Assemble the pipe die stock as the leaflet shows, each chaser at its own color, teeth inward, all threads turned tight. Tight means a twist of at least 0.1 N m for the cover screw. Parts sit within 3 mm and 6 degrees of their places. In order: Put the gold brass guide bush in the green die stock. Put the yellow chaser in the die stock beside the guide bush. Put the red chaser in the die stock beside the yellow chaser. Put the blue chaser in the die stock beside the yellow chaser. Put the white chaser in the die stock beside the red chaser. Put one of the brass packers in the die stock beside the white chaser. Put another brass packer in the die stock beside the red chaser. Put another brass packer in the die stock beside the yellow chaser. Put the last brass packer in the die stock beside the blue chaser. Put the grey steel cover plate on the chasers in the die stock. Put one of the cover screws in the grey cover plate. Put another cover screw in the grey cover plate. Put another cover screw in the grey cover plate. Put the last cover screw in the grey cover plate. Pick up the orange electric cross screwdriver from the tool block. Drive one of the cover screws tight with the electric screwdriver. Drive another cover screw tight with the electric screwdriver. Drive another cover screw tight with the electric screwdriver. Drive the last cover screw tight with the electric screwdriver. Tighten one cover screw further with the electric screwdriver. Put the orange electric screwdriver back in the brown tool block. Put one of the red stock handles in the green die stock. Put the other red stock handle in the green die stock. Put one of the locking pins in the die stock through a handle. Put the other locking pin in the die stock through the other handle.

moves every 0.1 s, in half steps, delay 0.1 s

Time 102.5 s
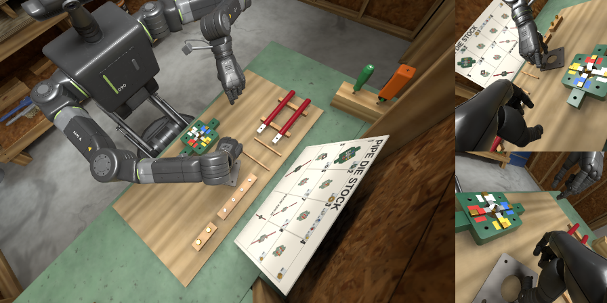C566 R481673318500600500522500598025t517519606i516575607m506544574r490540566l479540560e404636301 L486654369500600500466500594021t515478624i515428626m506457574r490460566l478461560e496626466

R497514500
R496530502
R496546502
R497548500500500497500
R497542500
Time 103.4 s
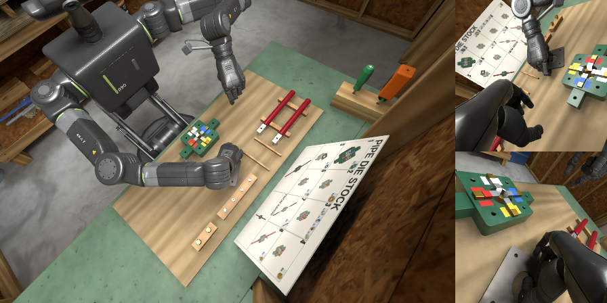C566 R481685318501600500522500598025t517519606i516575607m506544574r490540566l479540560e403643301 L486654369500600500466500594021t515478624i515428626m506457574r490460566l478461560e496626466

hold
Rt500504500i500496500
hold
Rt500504500i500495500
Ri500496500
Ri500496501
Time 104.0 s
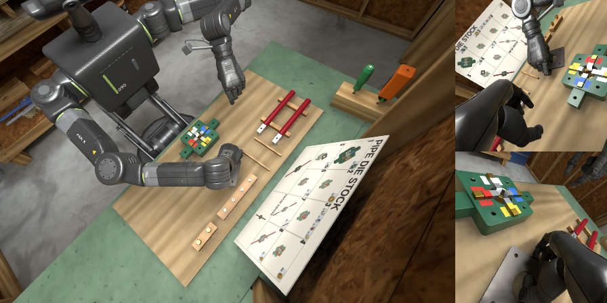C566 R481685318501600500522500598019t517523606i517570607m506544574r490540566l479540560e403643301 L486654369500600500466500594021t515478624i515428626m506457574r490460566l478461560e496626466

Rt501503500i501496501
Rt501503500i501495500
Rt501504500i501495500
Rt500503500i499500500
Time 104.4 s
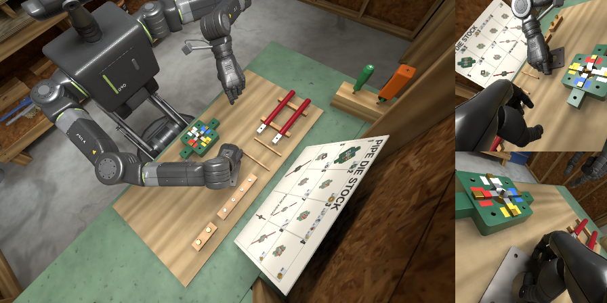C566 R481685318501600500522500598014t517526606i518566608m506544574r490540566l479540560e403643301 L486654369500600500466500594021t515478624i515428626m506457574r490460566l478461560e496626466

Rt500500499i500498499
Rt500505498i501493497m500500497r500500497l500500498
Rt501509496i502488495
R490498494500502500500t501511496i502487494m500500497r500500497l501500497
R476498485500506500500t501512496i503486494m500500497r500500497
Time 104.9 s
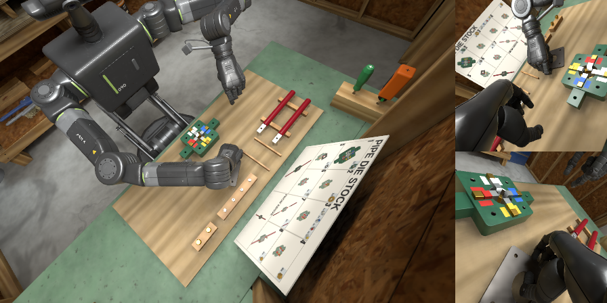C566 R481685318501600500522500598013t517527606i517566608m506544571r490540564l479540558e403643301 L486654369500600500466500594021t515478624i515428626m506457574r490460566l478461560e496626466

R458500472500510500500m500500497r500500497l501501498e454508461
R442500461500514500500m500500497r500500497l500500498e436510448
R432500453500516500500m500500497r500500497l500500498
R430500453500516500500
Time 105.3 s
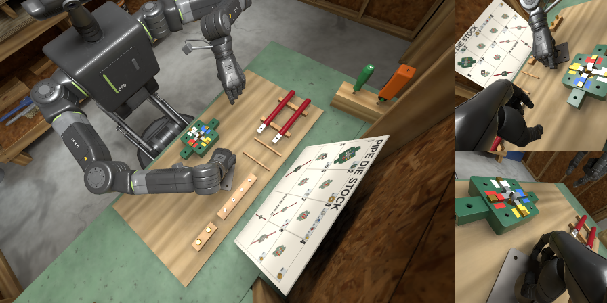C566 R473684312501600500530500596012t515528606i519566609m506544568r490540560l479540555e392644292 L486654369500600500466500594021t515478624i515428626m506457574r490460566l478461560e496626466

R429502450500518500500m500500497r500501497l500501498
R428502452502518501500
R428502449502518501500t504510496i501485492m500500497l500501498
R428502452502518501500m500501498r499501498l500501498e422504468
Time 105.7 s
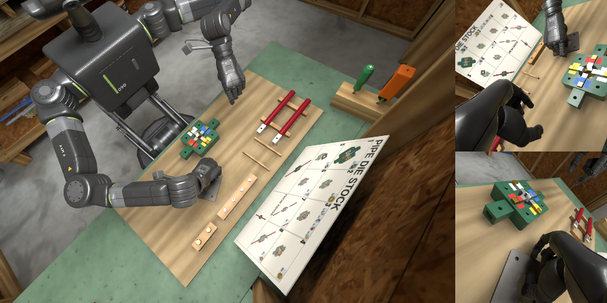C566 R460684303501600500540500592012t515528606i519567609m506544565r490541558l478541553e378647284 L486654369500600500466500594021t515478624i515428626m506457574r490460566l478461560e496626466

R426504458500518500500e420500471
R422502468500518500500
R421502485500518500500m500501499r500502499
R421502506502518501500
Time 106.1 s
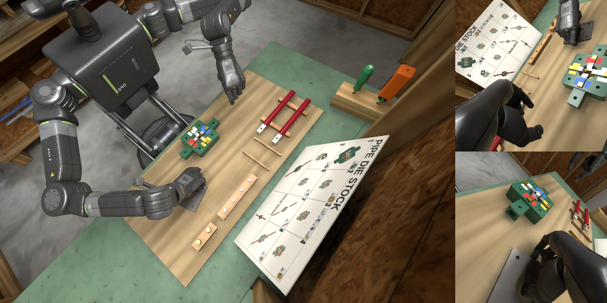C566 R447684297501600499550500586013t516528606i517567609m506545563r490542556l478542551e361647279 L486654369500600500466500594021t515478624i515428626m506457574r490460566l478461560e496626466

R425502526502516501500
R431502541502516501500
R435502552502516501500
R438502557502518501500
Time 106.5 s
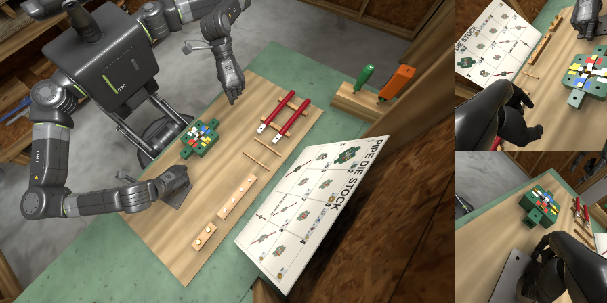C566 R435684303501600499559500581013t515528606i517566609m506545562r490543556l478542551e346647278 L485654369500600500466500594021t515478624i515428626m506457574r490460566l478461560e496626466

R450502549502514501500
R470502529
hold
hold
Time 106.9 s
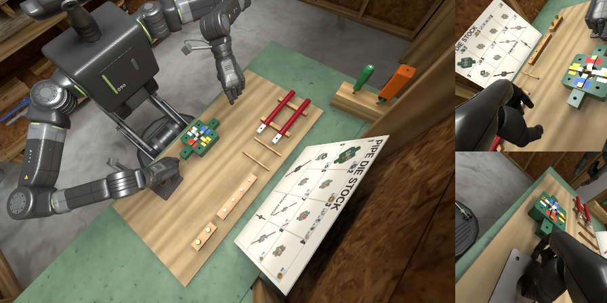C566 R428684309501600500564500577013t515528606i517566609m506545562r490543556l478542551e340647278 L485654369500600500466500594021t515478624i515428626m506457574r490460566l478461560e496626466

hold
R499500502500492500500t504508497i502489494
R501496498500484500500t501503499i500496498e515496497
R503496497500486500500t500499500i500501500
R504498495t499498500
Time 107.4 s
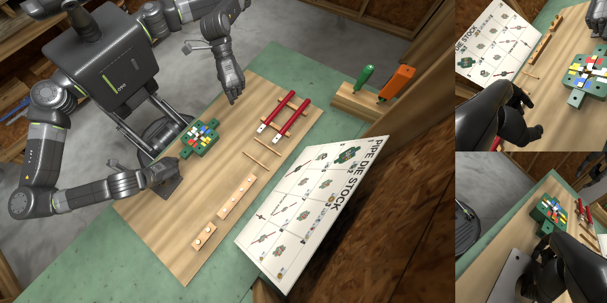C566 R429684308500600500559500581013t517528606i517566608m506545562r490543556l478542551e342647278 L485654369500600500466500594021t515478624i515428626m506457574r490460566l478461560e496626466

R503502497500498500500t498497500i500502500
Rt499497500i500503500
R499502502t499495500i499507500m500499502r500499501l500499501
Rt501495500i499509499m500498506r500499502l500500503
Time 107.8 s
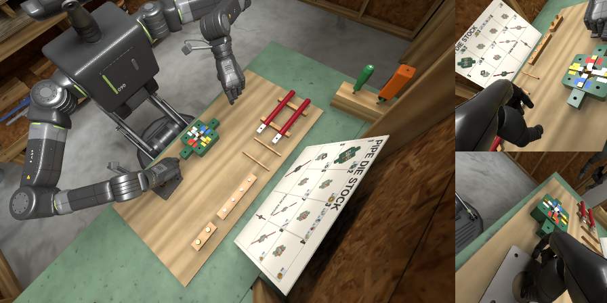C566 R429684308500600500557500582018t515524606i517569608m506545562r490543556l478542551e342647278 L485654369500600500466500594021t515478624i515428626m506457574r490460566l478461560e496626466

R499500502i499508499m500498507r500498506l500499504
Ri499506499m500499507r500499504l501497504
Ri499503500m500500506r500498506l501498505
Rr500499505
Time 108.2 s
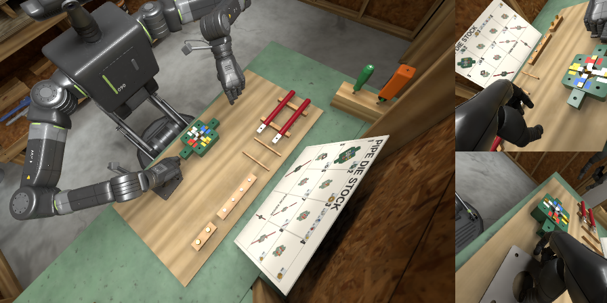C566 R429685308500600500557500582025t516520606i516577607m506543571r490541561l478539556e342647278 L485654369500600500466500594021t515478624i515428626m506457574r490460566l478461560e496626466

Ri500500501
R500498503i500499501m500500501r500500502l500500502
Rr500500501
Ri500498501
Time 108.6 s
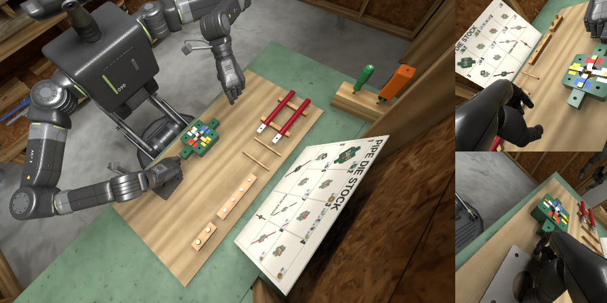C566 R429685308500600500557500582025t516520606i516577607m506543574r490540565l478539559e343647278 L485654369500600500466500594021t515478624i515428626m506457574r490460566l478461560e496626466

hold
hold
Rt501504500i501495500
hold
Ri501495500
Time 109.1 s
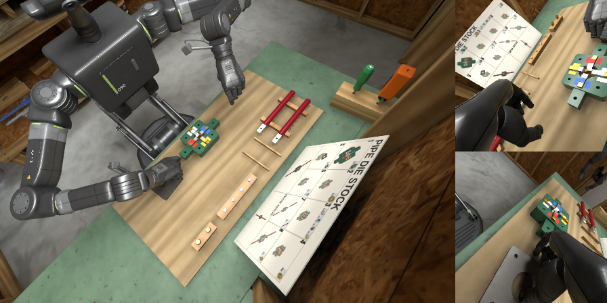C566 R430685308500600500557500582021t517522606i517573608m506543574r490540566l478539560e343647278 L486654369500600500466500594021t515478624i515428626m506457574r490460566l478461560e496626466

Ri500495500
Ri500495500
Rt500502500i500495500
Rt500503500i500495500
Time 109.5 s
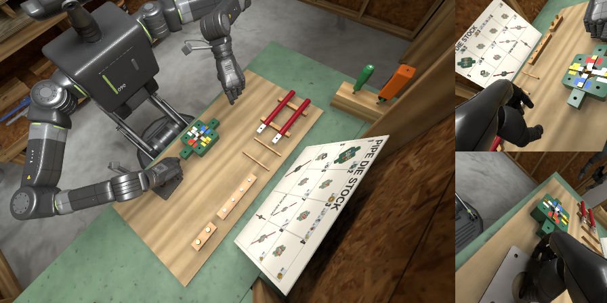C566 R429685308500600500557500582016t517524606i517567608m506543574r490540566l478539560e343647278 L485654369500600500466500594021t515478624i515428626m506457574r490460566l478461560e496626466

Rt501503500i501495500
Rt501503500i500501500
R498500499t500501499i500498499
R498504499t500506498i501493497m500500498r500500498l501500498
R499504502t500510496i502488495m500500497r500500497
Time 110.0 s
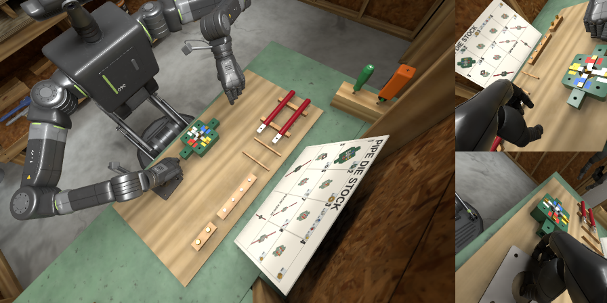C566 R430685308500600500557500582013t517527606i517566607m506543573r490540565l478539560e343647278 L485654369500600500466500594021t515478624i515428626m506457574r490460566l478461560e496626466

R499504502t501511496i503487494m500500497l501501497
Rt501512495i503486494m500500497r500500497l501500497
R499506502m500500497r500500497l501500497
Rm500500497r500500497l500500498
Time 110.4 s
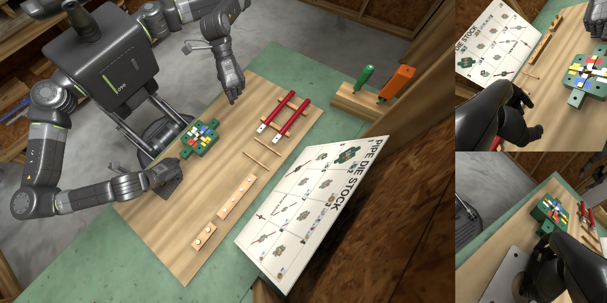C566 R430685308501600500558500582013t518527606i519566607m506543569r490540562l479539556e343647278 L485654369500600500466500594021t515478624i515428626m506457574r490460566l478461560e496626466

Ri501486494m500500497r500500497l500500498
hold
Rm500500497r500501497l500501498
hold
hold
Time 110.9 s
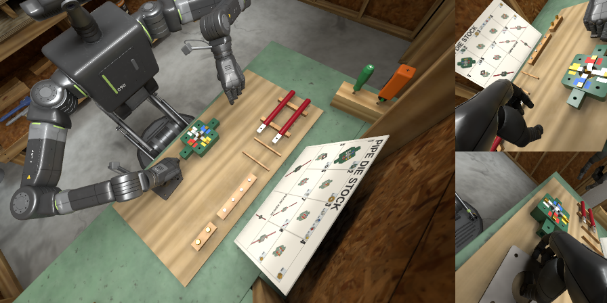C566 R430685308501600500557500582013t517527606i517566607m506543565r490541558l479540553e343647278 L485654369500600500466500594021t515478624i515428626m506457574r490460566l478461560e496626466

R502488504511500493500m500501498r499501499l500501498
R506472508520502486500
R511462515525502480500
R513464522525504480500m500501499r500502499l500501500
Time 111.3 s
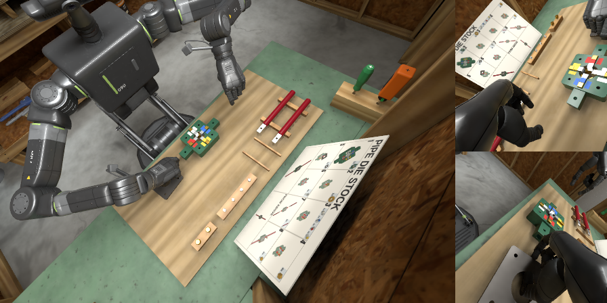C566 R431681309508599510557488581013t518527607i517565608m506544563r490541557l478541551e340648278 L486654369500600500466500594021t515478624i515428626m506457574r490460566l478461560e496626466

R515470529524504481500
R518476531523506483500
R521480534520506486500
R523482535518506489500
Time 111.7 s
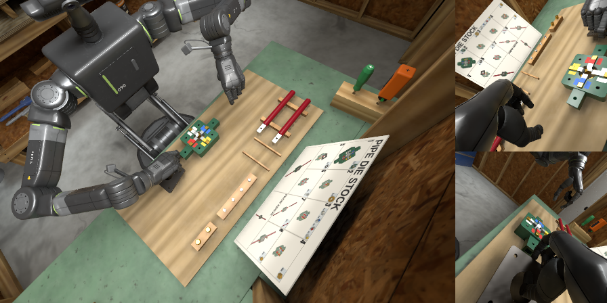C566 R435677315519595524557469576013t518527607i517565608m506545563r490543556l478542551e339652279 L485654369500600500466500594021t515478624i515428626m506457574r490460566l478461560e496626466

R521486534512506492500
R520492532505504494500
R515500526500504497500
R512504520496502502500
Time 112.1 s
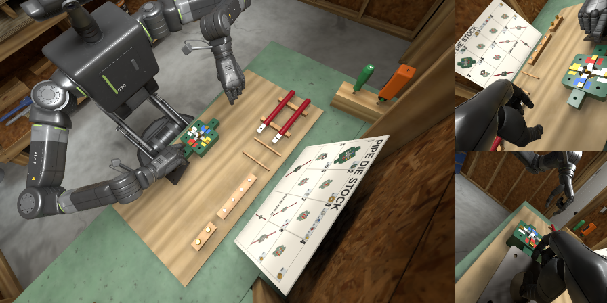C566 R439676321524593529558463572013t518527607i517565608m506545563r490543556l478542551e341654280 L485654369500600500466500594021t515478624i515428626m506457574r490460566l478461560e496626466

R507508511492502506500
R503508508492502506500e514488496
hold
hold
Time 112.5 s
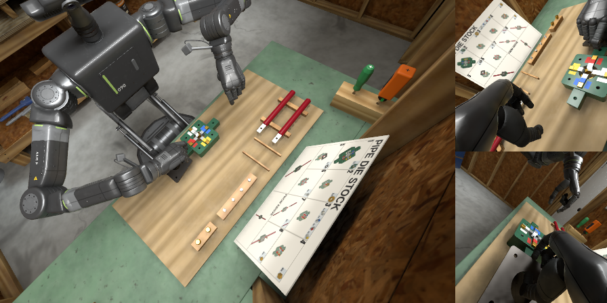C566 R440677323521595524560468573013t518527607i517565608m506545563r490543556l478542551e343652279 L485654369500600500466500594021t515478624i515428626m506457574r490460566l478461560e496626466

hold
Rt500507497i501493497
R499498502t501500500i500499500
R499494502499500502500t500499500i500501500
R497492500t500498500i500502500
R495482496t500497500i500503500
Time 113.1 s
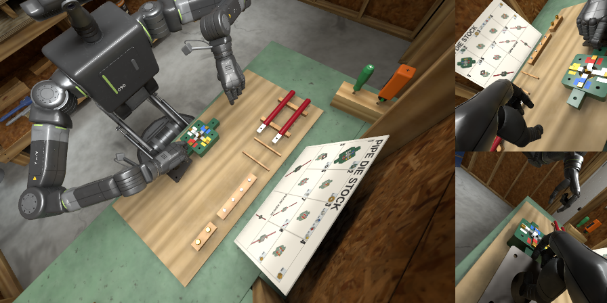C566 R440677323520595524560469573015t518526607i517566608m506545563r490543556l478542551e343652279 L485654369500600500466500594021t515478624i515428626m506457574r490460566l478461560e496626466

R491472492t499496500i499505500m500500501r500499501l500500501
R488456490t499492500i499509499m500499505r500498503l501498503
R488452490t498493500i499509499m500498507r500499503l501497504
R491464492t499495500m500498508r500499506l500499504
